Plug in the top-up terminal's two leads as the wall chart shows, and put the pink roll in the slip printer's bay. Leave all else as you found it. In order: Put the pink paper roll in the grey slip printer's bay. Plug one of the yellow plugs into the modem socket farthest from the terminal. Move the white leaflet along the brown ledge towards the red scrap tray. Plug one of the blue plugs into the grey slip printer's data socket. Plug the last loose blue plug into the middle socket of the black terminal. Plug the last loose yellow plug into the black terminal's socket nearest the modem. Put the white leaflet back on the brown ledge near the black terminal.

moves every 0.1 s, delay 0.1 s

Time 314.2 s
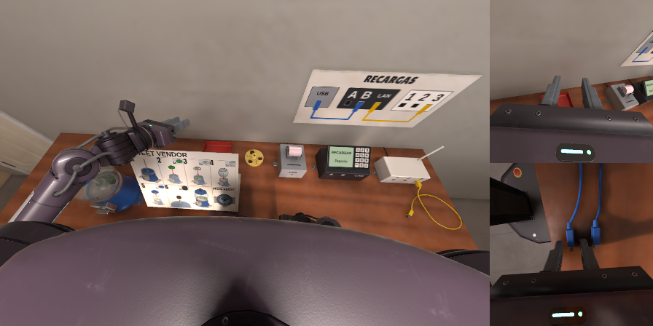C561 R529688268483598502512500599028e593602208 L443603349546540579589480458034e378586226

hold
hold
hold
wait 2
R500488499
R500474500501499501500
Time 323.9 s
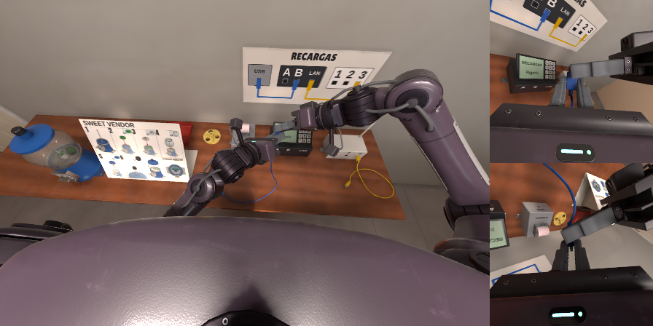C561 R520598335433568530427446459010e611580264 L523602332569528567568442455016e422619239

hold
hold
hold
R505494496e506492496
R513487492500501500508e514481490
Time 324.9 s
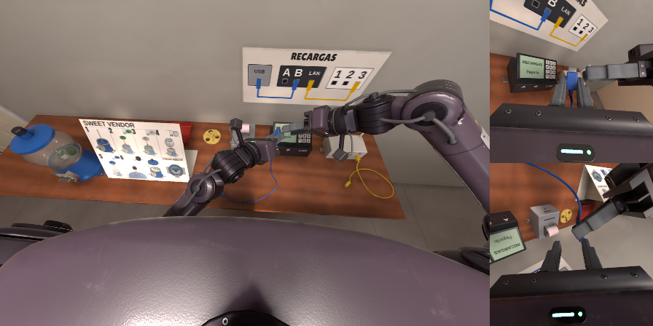C561 R528600334434566536426436481034e618574253 L522603333568530567569442456016e422619240

R506538505486527511500 L480546512490496514500
R506538505486527511500 L476555515488495517500
R507537504486527510500 L475559515487495518500
R508538504486527510500 L474560515487495519500
R508538504486526511500 L473560515487495519500
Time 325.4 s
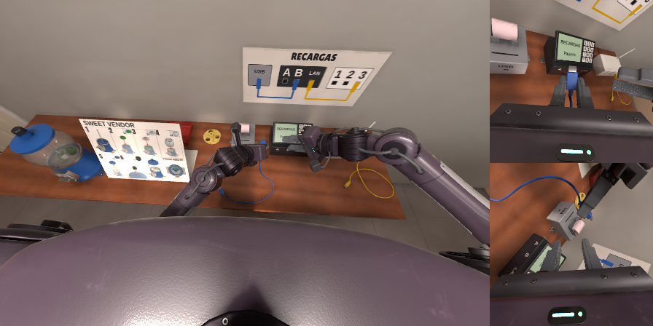C561 R533621337443565550445424535034e618580242 L512630340551559562586456472016e422619243

R507538504486526511500 L473560515486495519500
R507537504486527510500 L473560514486495519500
R507536503486526510500 L472559514487494519500
R506534503488523509500 L473557515487495519500
R505528502490519507500 L480547516490496514500
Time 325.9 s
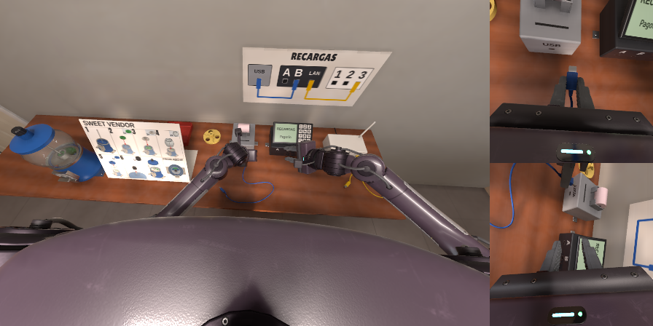C561 R537643340457569557489433573034e611590237 L497664349518587547598486489016e427619256

R504521501492515506500 L489533516495498508500
R502511500496509504500 L494520514498499504500
R500503498 L498511511
L500505507
R499499499500500499500 L500501502
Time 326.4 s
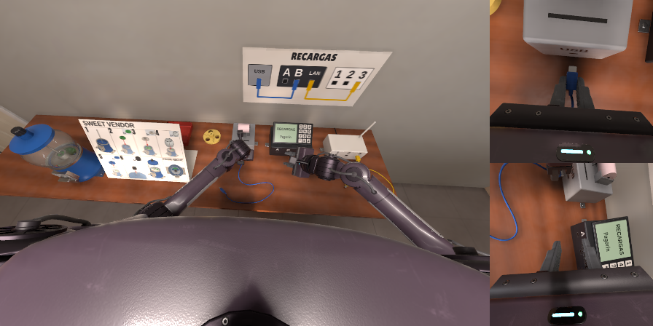C561 R539653340463573558514442581034e607596235 L491681357502593537600500494016e433616267

R499499500
hold
hold
L499499501
L499499503
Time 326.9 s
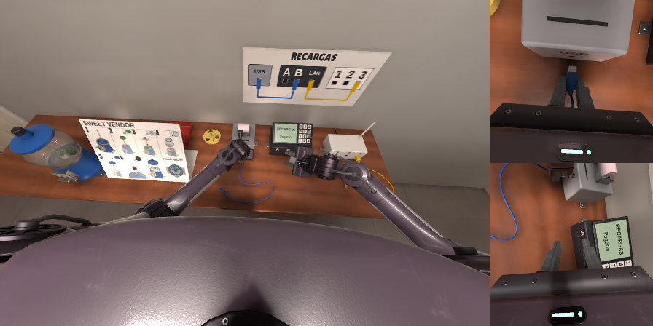C561 R539653340464573558513442581034e607596236 L491682358502593537600500494016e434616268

L500499504
L499500504
L498500504
L499499504
L499499504
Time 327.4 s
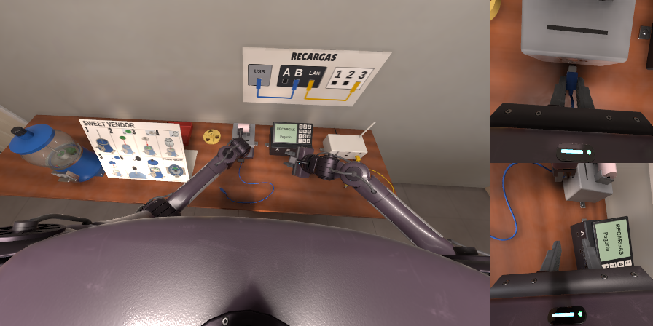C561 R539653340464573558513442581034e607596236 L491682361502593537600500494016e435616269

L499499504
L500499504500500499500
L500498504
L500498505
L500498507
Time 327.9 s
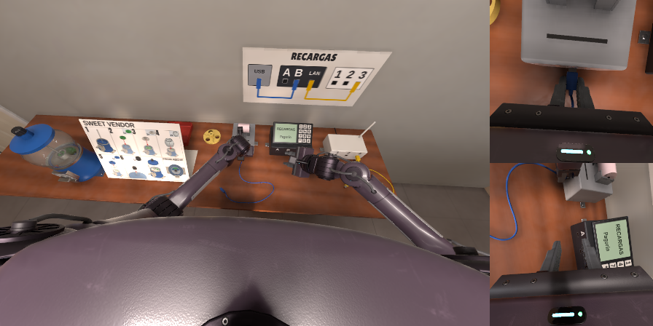C561 R539653341464573558513442581034e607596236 L491682363503593537600500494016e437615271

L500499507
L499499508
L499499507
hold
hold
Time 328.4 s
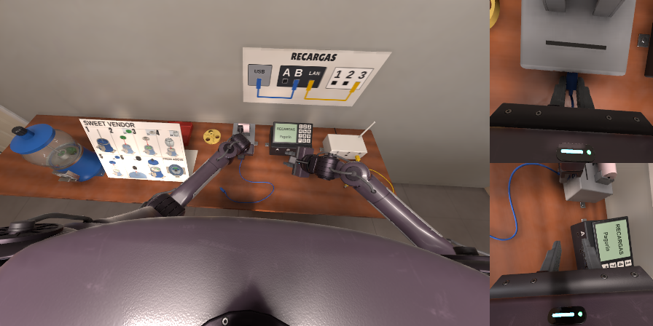C561 R539653341464573558513442581034e607596237 L491683365503593536600500494016e438614273

hold
L499499501
L499499498
R499499499
L499498498
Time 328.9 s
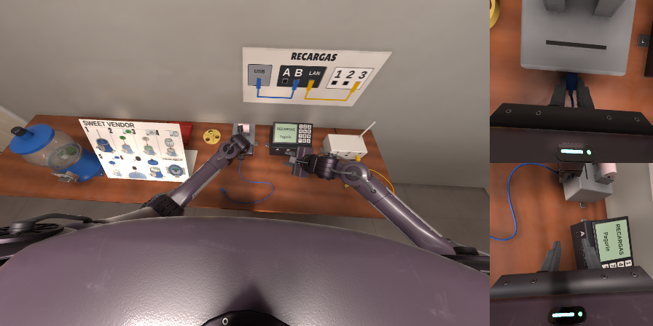C561 R539653341464573558513442581034e607596236 L491682364503593537600499494016e437615272

hold
hold
L499498498500500500515
L499498498500500500514
hold
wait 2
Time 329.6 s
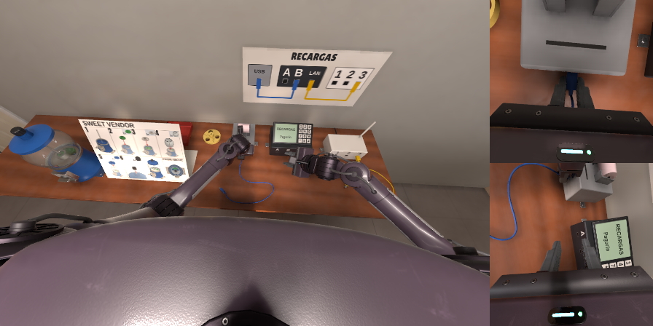C561 R539653340464573558513442581034e607596235 L491682364503593537600499494016e437615271

hold
L499499499
L498491496
L497480491500499500500
L494471483498495499500
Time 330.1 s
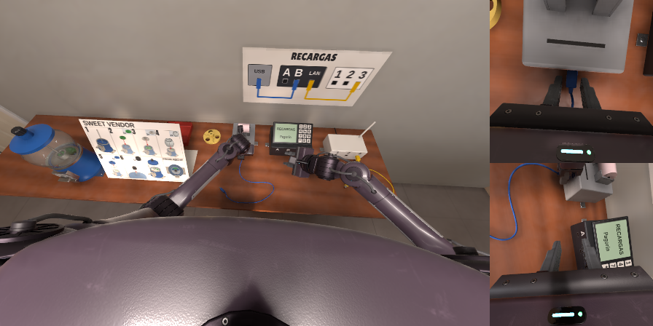C561 R539653340464573558513442581034e607596236 L491680363503593537600499494030e436615271

L489466475496490498500
L481469467493484498500
L476474461491478497500
L474484458490475496500
L472494456489474496500
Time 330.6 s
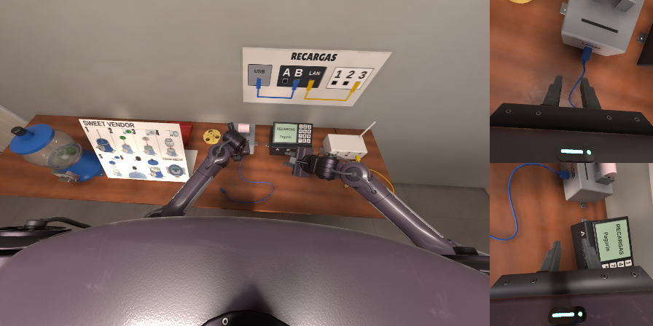C561 R539653340464573558513442581034e607596236 L484664349499596528598496518030e434619258

L472505455489474496500
L474514456489474496500
L476522460489477497500
L480525466491480497500
L485523474494484498500
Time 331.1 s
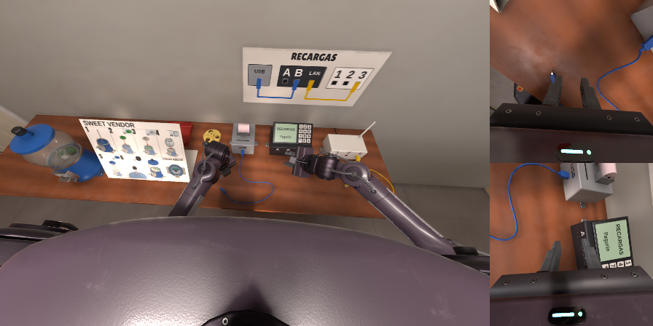C561 R539653341464573558513442581034e607596236 L470668326498600507579497562030e433621240

L489518482496490499500
L493510490498495499500
hold
hold
hold
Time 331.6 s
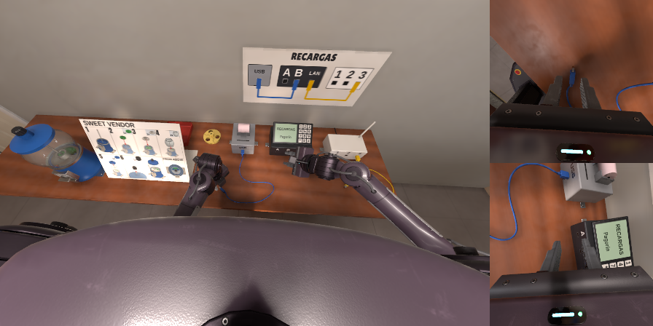C561 R539653341464573558513442581034e607596236 L465676317500600500567499575030e435620232

hold
hold
L500499500
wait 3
L500508500499500500500
L500516500
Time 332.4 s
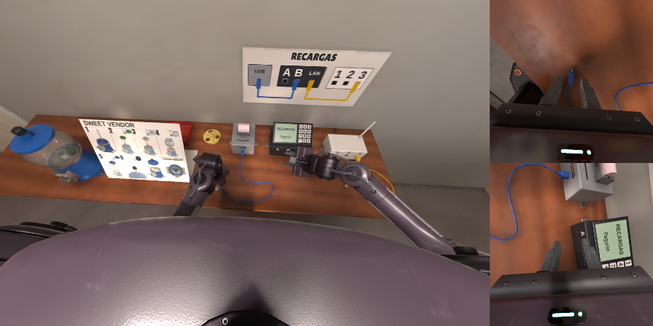C561 R539653341464573558513442581034e607596236 L465676318500600500567500575030e434620232

L499521500500501500500
L499523500
L499520500
L499514499
L499507499
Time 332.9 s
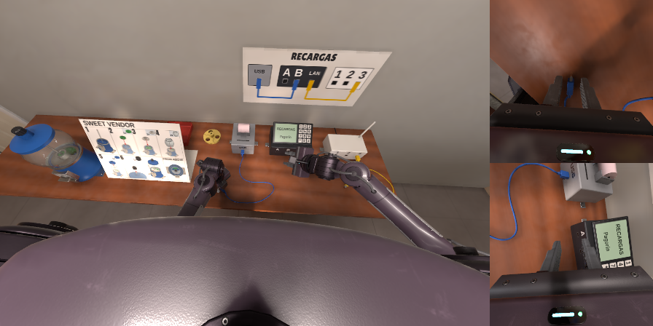C561 R539653341464573558513442581034e607596236 L465687318500600499567501574030e436621233

hold
hold
L499499499500500500470
hold
hold
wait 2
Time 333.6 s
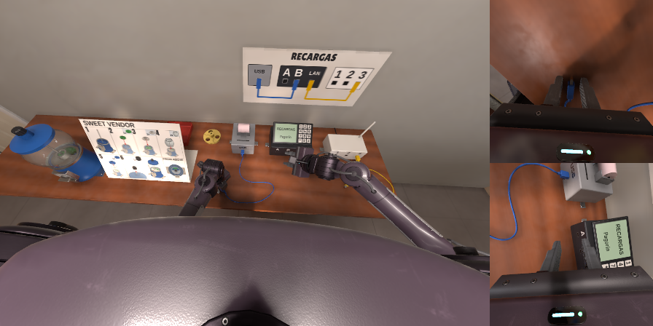C561 R539653341464573558513442581034e607596236 L465689318500600499567501574028e437621233

hold
hold
hold
R498500497496502504500 L499489499
R496500494491504509500 L501478500
R494500492487506514500 L509469502503502498500
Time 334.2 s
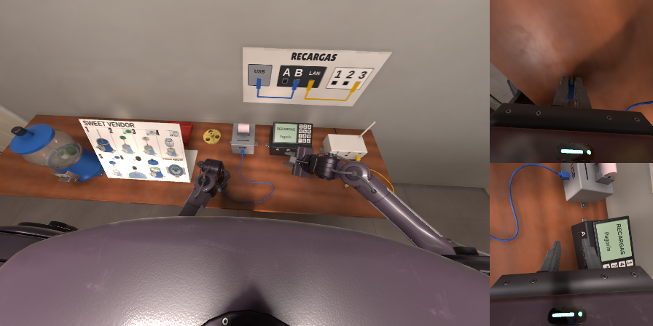C561 R539653340463573557516445582034e607596237 L465687318500600500567500574010e436621233

R492501489483508518500 L518465504506505497500
R492501488480509520500 L533469507511510495500
R491501488479510521500 L546476511516514492500
R491501488479510522500 L552479512517515491500
R491500488478510522500 L553478512517514491500e499501505
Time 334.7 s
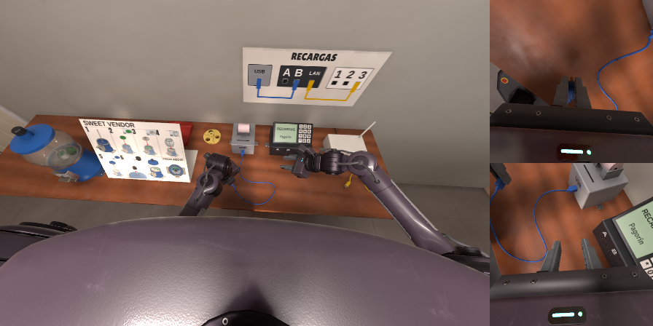C561 R536654336447574541539478589034e604599239 L477672321507599512575487565010e435620232

R491499488478509522500 L553478513518514491500
R490499488479509522500 L552478512518515490500
R491498489479510521500 L549479511517514491500
R492498489479510521500 L545480509515513492500
R492498490480509520500 L536484507512510493500
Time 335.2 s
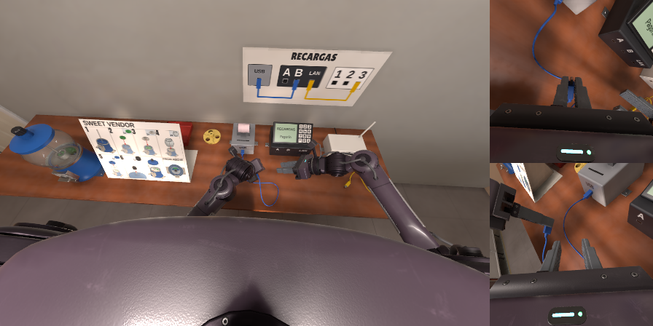C561 R531654329424560525553535577034e599603240 L506660328530587538584457533010e434621237

R492499491482508519500 L526488504509507495500
R494498492486507515500 L513493502505504498500
R495498494490505510500
R497499497495502505500
R498499498498500502500 L498500499500500499500
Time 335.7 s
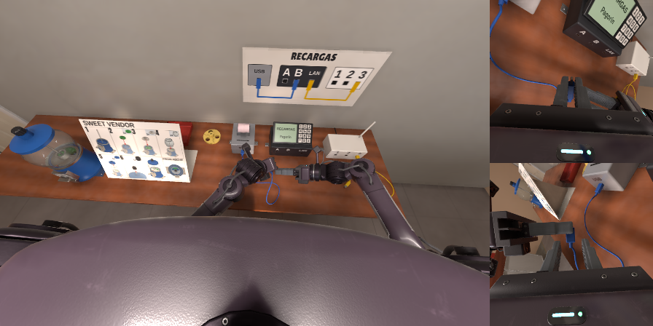C561 R528653325410538522544576549034e594607238 L521654331542577547584447513010e435621240

R499499499
hold
R498500500 L499499499
R491502502
R484505503
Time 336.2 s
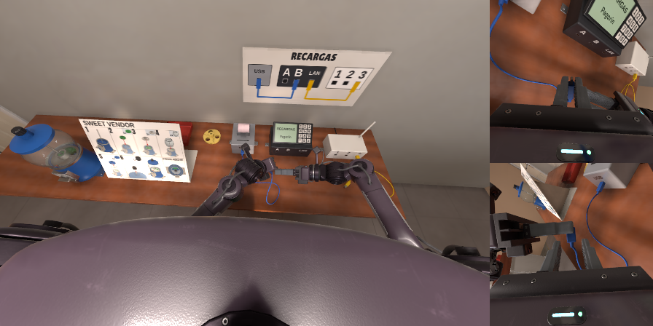C561 R527653325409537521542577547034e594607239 L521654331543577547583446513010e435621239

R482506504501501499500
R483506503
R489503502
hold
hold
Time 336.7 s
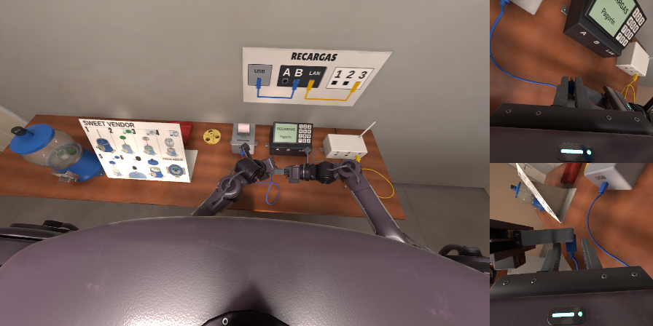C561 R520656327410537522543577548034e590610241 L521654331543577547583446513010e435621239

R498499499500500499466
hold
R498500499500500500500
hold
hold
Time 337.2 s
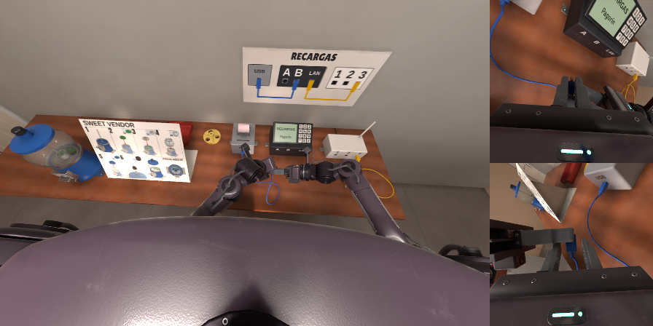C561 R520656327410537522543577548031e590610241 L521655331543577547583446513010e435621239

hold
hold
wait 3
L501498499500500500516
hold
hold
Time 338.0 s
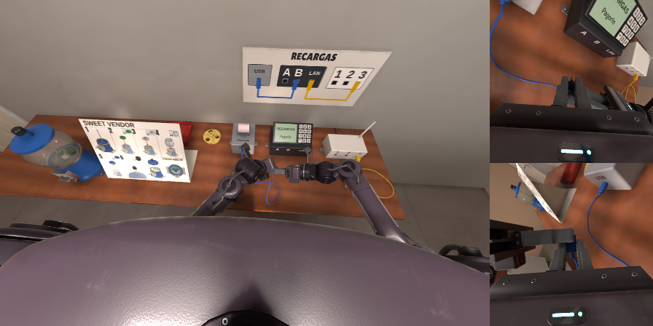C561 R520656327410537522543577548016e590610241 L521655331542577547583447513010e435621240

hold
hold
hold
L496495496
L492488492
L482484491502502501508
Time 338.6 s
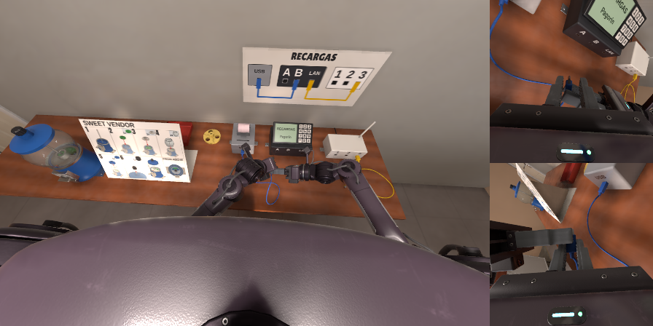C561 R520656327410537522543577547016e590610241 L521653331543577547583446513026e435621239

L470485495504505503500
R501501501499502497500 L459491503506508505500
R507505506499505492500 L452499511508510507500e493497484
R513511512498508486500 L449504515509511508500e493498490
R519516516497511480500 L448505516509512508500e492498497
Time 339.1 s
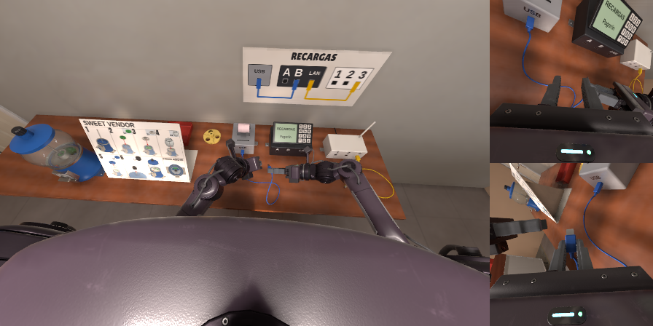C561 R521657328413543524549574545016e591610240 L503648331542576549588452498034e429620231

R523518518496514476500 L448505517509512508500
R526519520495515474500 L448505516509512508500
R528519520495516472500 L450505515508512508500
R529518520496516472500 L453504515508511507500
R530519521496516472500 L460503513507509506500
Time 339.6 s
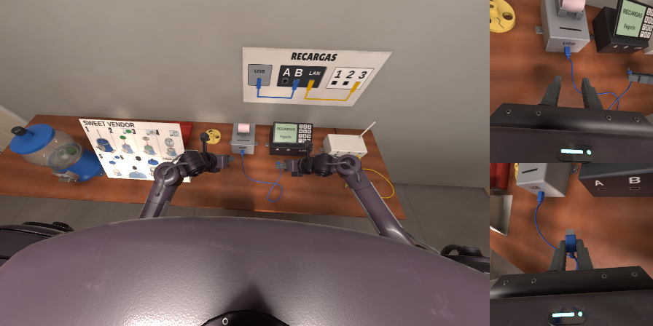C561 R535668339449577538586546522016e592609241 L475651340542574552590469471034e420618232

R531520521495516472500 L470503509505507505500
R526518520496513476500 L481502506503504503500
R518517519498509483500 L492500502
R510514517499505491500 L499499499
R505511513
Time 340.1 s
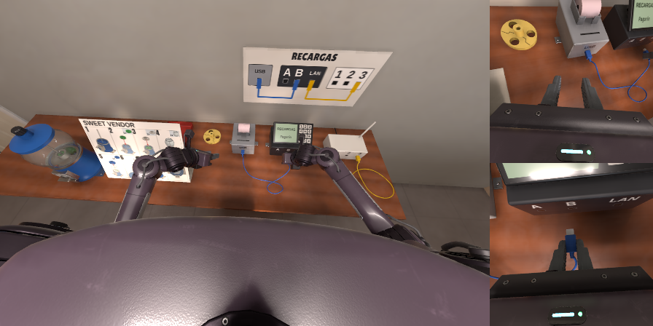C561 R549678351499592538600503496016e587610252 L461653345543573554588479458034e412616234

R501507508500500499500
hold
hold
R500499499
hold
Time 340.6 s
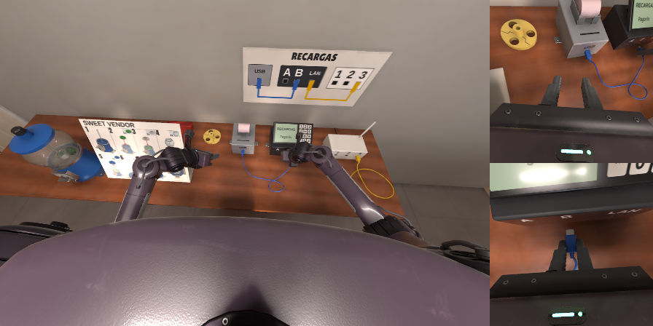C561 R551682355502593538600500494016e585609257 L461652345543573554588479459034e412616234

hold
hold
L501500499
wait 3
R500499500
R499499502
R499499504
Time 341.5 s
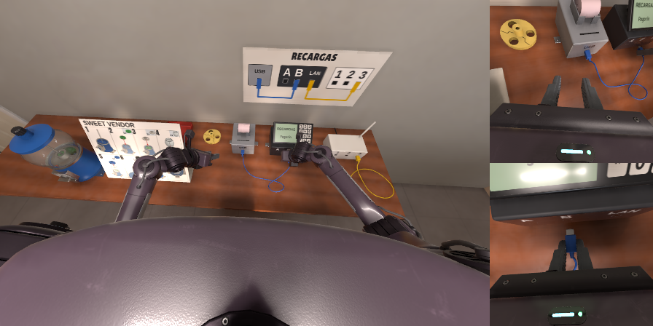C561 R551682355502593538600500494016e585609257 L461653345543573554588479459034e412616234

R500499505
R500499504
R499499504
R499499504
R500499504
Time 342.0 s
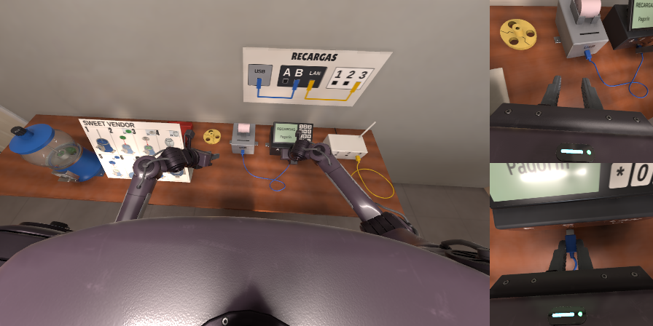C561 R550682358502593538600500494016e584609259 L461653345543573554588479459034e412616234

R500499504
R501500505
R501500505
R501500506
R501500508
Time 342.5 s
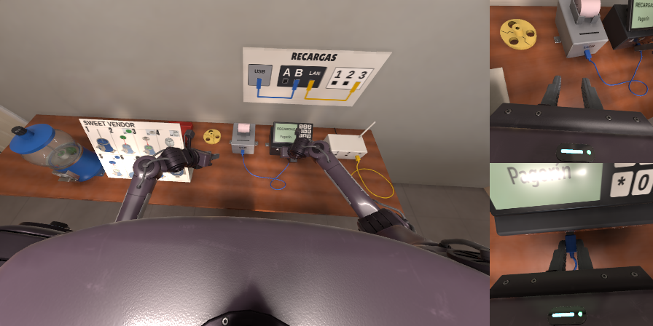C561 R550682360502593537600500495016e583609262 L461653345543573554588479459034e412616235

R501500509
R500500507
hold
hold
hold
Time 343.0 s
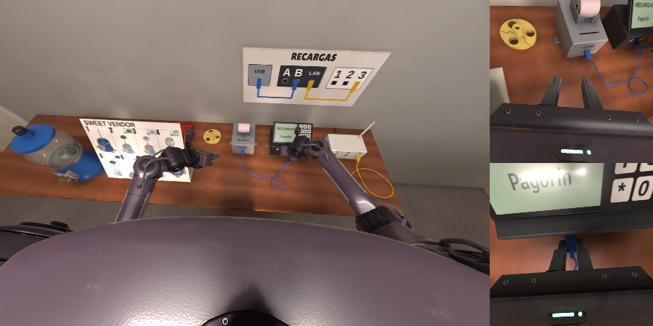C561 R550682362502593537600500494016e582609264 L461653346543573554588479459034e412616236

R500500502
R500500498
R500500497
hold
hold
